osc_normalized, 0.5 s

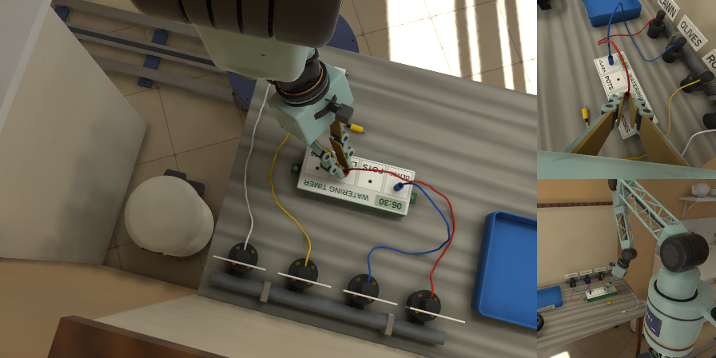R 199 -523 82, 44 -26 -86, -50 -87 0, 13. Base. Camera 114 -778 1036, -5 19 -98, 97 25 0

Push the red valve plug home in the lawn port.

[0.000, 0.000, -0.076, 0.000, 0.000, 0.000, 1.00, 0.000, 0.000, 0.000]
